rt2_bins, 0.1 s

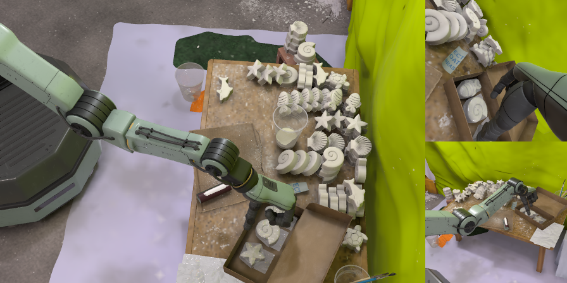R 837 357 69, 34 -19 -92, 62 78 7, 51, tips 20 -13 147, 27 73 150, 7 42 92, -12 39 81. Camera 1206 -155 1452, -40 34 -85, 64 77 0

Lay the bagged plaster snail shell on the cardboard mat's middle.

0 130 131 127 126 125 130 142 128 128 128 128 128 128 128 128 128 128 128 128
